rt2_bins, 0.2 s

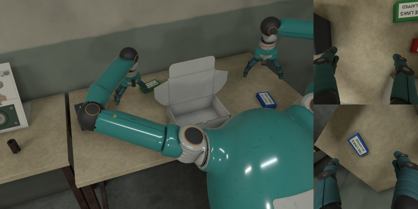R 378 -229 159, 4 -11 -99, 61 79 -6, 126, tips 0 -75 146, 12 74 147, -12 74 147. L 511 343 102, 21 2 -98, 14 -99 1, 126, tips 0 75 145, 12 -74 147, -12 -74 147. Base. Camera -431 458 837, 74 -18 -65, -28 -96 -6

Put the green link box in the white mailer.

0 128 126 117 123 123 88 0 128 128 128 128 128 128 128 128 128 164 104 126 127 135 134 0 128 128 128 128 128 128 128 128 128 128 128 128
